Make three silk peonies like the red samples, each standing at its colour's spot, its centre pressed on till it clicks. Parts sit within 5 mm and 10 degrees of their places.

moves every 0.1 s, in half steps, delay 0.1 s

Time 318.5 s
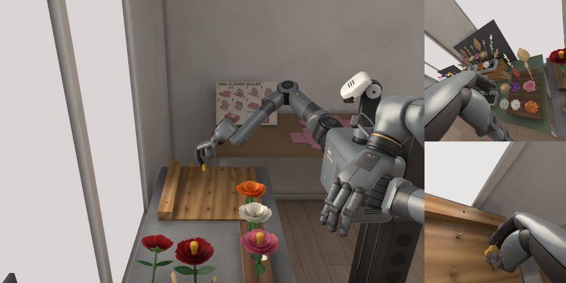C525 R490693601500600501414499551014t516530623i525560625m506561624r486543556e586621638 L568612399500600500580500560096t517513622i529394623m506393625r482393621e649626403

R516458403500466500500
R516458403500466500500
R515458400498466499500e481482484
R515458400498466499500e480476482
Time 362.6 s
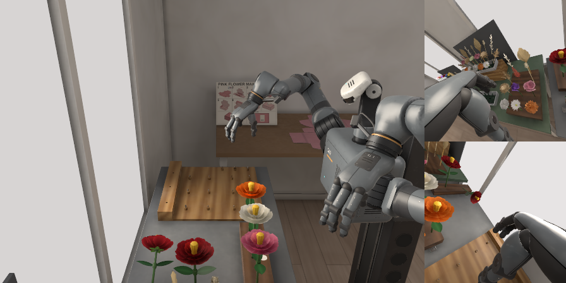C525 R529641563500600501409501458080t516498624i528595625m506595625r487540566e608613641 L568612399500600500580500560096t517513622i529394623m506393625r482393621e649626403

hold
hold
hold
hold
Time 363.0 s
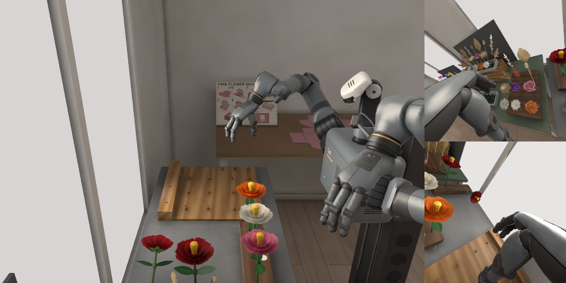C525 R529641563500600501409501458080t516498624i528595625m506595625r487540566e608613641 L568612399500600500580500560096t517513622i529394623m506393625r482393621e649626403

hold
hold
hold
hold
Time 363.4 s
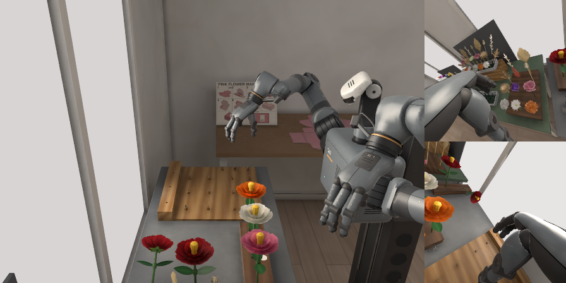C525 R529641563500600501409501458080t516498624i528595625m506595625r487540566e608613641 L568612399500600500580500560096t517513622i529394623m506393625r482393621e649626403

done
